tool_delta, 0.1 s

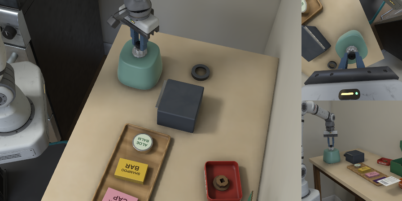R -28 937 859, 0 100 0, -73 0 68, 22. Camera 1077, 0 82 57, 100 0 0

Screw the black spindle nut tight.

R500500500499500538478
